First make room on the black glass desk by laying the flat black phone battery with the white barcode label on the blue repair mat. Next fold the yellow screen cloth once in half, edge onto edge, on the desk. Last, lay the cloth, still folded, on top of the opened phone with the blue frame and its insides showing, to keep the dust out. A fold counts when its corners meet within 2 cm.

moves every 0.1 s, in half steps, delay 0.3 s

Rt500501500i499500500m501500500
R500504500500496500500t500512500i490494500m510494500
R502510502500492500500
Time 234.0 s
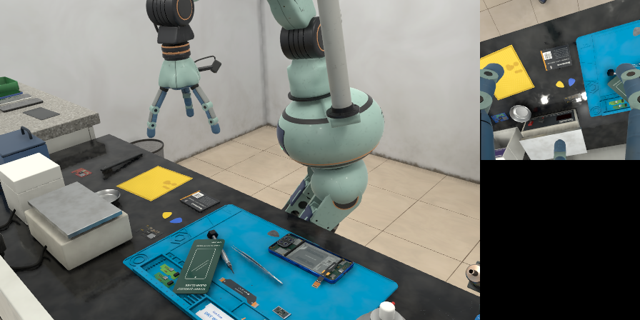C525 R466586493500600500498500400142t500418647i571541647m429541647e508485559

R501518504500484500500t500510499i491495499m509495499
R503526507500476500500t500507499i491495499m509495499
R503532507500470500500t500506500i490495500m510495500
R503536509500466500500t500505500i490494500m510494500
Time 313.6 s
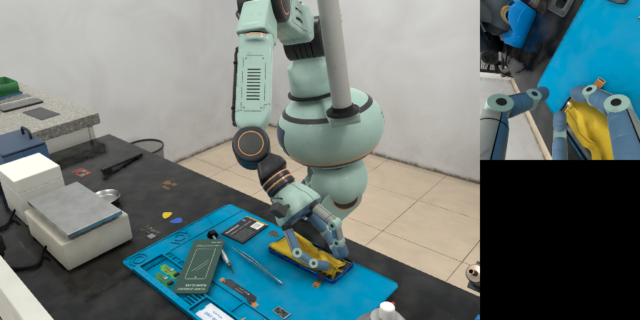C525 R536626420554564445455577545031t500476647i520512647m480512646e514525516

R483504595t500504500i496498500m504498500
R481508596t500504498i495498498m504498498
R474514587t500501500i498499500m502499500
R466520576
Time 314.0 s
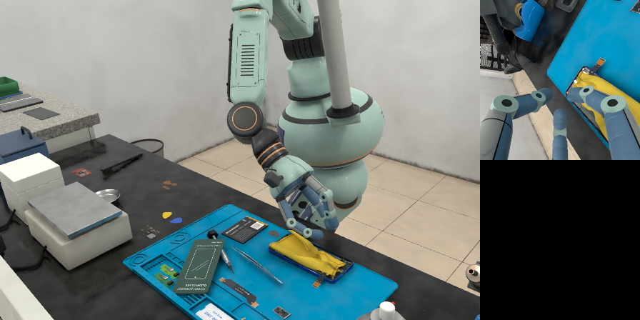C525 R534618436554564445454577545021t500482647i516509647m483510647e511511526

R469522556m500500501
R476516535
R487508516
hold
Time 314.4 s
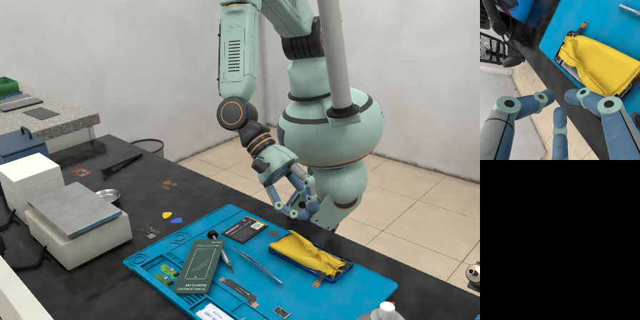C525 R528621452554564445454577545016t500484647i514508646m486508646e506507531

hold
hold
R494506489t500506500i495497500m504497500
R488510476
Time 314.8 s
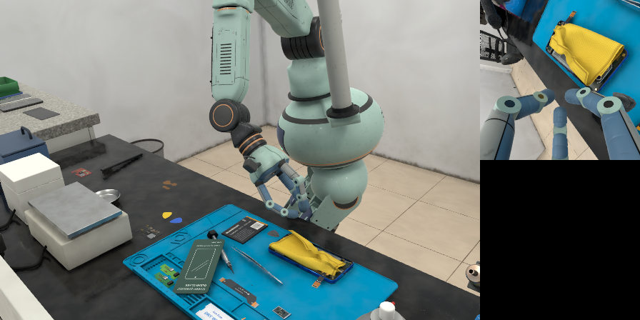C525 R525623457554564446454577545017t500484647i514508647m486508647e503508533

R485514469t500506500i495497500m504497500
R487516470t500506500i495497500m505497500
R489518478500502500500t500506500i495497500m505498500
R494522487i495497500m505498500
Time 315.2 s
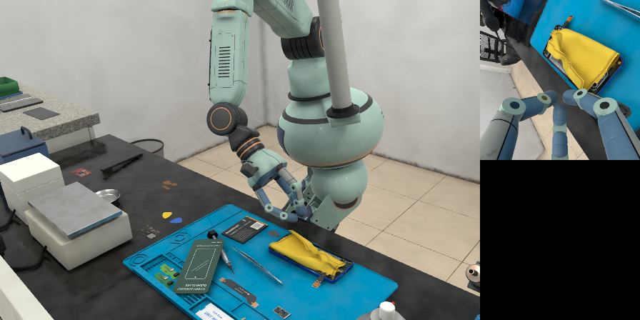C525 R523625453554564446454576545008t500489647i510506647m489506647e503510532

R495522493t500503499i497498499m502499499
R497522495500500500500t500506497i493496496m506496497
hold
R500504500t500506497m506496497
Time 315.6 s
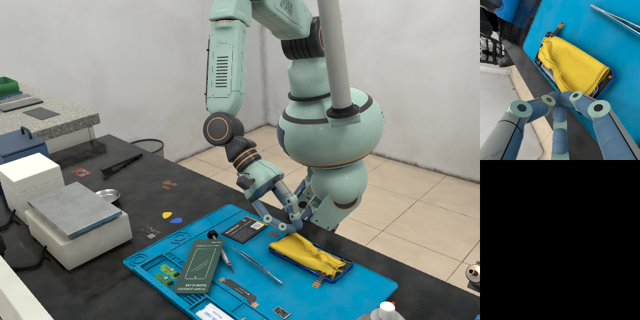C525 R522629449554564446455576546000t500493648i507504648m492505648e502515528

R500500500t500509496i490494494m510494495
Rt500512494i487492491m513492492
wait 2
R500502500
R500504500
